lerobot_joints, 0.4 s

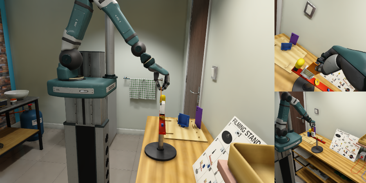R joints -95 13 131 -4 9, 1 473 336, -10 5 -99, 5 100 4, 0, tips 15 40 124, 24 53 125, 6 53 125. Torso joints 836. Base. Camera 910 454 511, -97 -12 -21, -13 99 2
{"j1.pos": -94.7, "j2.pos": 12.8, "j3.pos": 131.3, "j4.pos": -4.0, "j5.pos": 9.4, "grip.pos": 0, "thumb_x.pos": 14.9, "thumb_y.pos": 40.2, "thumb_z.pos": 124.0, "index_x.pos": 24.1, "index_y.pos": 52.7, "index_z.pos": 125.1, "middle_x.pos": 6.0, "middle_y.pos": 53.2, "middle_z.pos": 125.0, "t1.pos": 835.9, "forward.pos": 0.0, "left.pos": 0.0, "turn_left.pos": 0.0}

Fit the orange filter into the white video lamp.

{"j1.pos": -94.8, "j2.pos": 13.5, "j3.pos": 132.0, "j4.pos": -5.4, "j5.pos": 9.5, "grip.pos": 1, "thumb_x.pos": 17.1, "thumb_y.pos": 57.6, "thumb_z.pos": 117.1, "index_x.pos": 21.4, "index_y.pos": 45.0, "index_z.pos": 122.1, "middle_x.pos": 5.4, "middle_y.pos": 44.4, "middle_z.pos": 120.3, "t1.pos": 835.9, "forward.pos": 0.0, "left.pos": 0.0, "turn_left.pos": 0.0}
